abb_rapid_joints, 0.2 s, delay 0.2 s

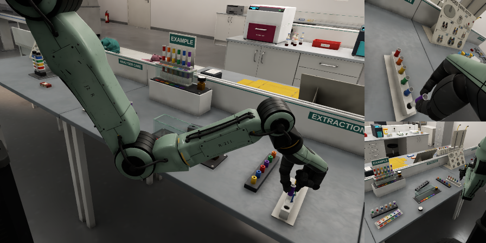R joints 46 20 100 8 -84 -11, 532 -400 115, -1 1 -100, 84 -54 -1, 2, tips 20 40 148, 22 68 150, 8 53 84, -13 49 75. Torso joints 685. Base. Camera -93 -591 587, 61 65 -45, 74 -66 5
MoveAbsJ [46.0,19.7,100.1,7.9,-84.1,-11.4], vmax, fine, tool0;
g_MoveTo 1.9;
Set_thumb [20.1,39.6,148.2];
Set_index [21.6,68.5,150.2];
Set_middle [8.3,52.6,83.8];
Set_ring [-13.3,49.3,74.8];
Set_torso [684.7];
Set_base [0.0,0.0,0.0];

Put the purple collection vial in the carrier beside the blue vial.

MoveAbsJ [45.9,19.0,99.6,7.7,-82.7,-11.5], vmax, fine, tool0;
g_MoveTo 0.0;
Set_thumb [20.9,42.5,147.5];
Set_index [21.5,65.9,149.5];
Set_middle [8.3,52.5,84.5];
Set_ring [-13.3,49.3,74.7];
Set_base [0.3,0.0,0.0];
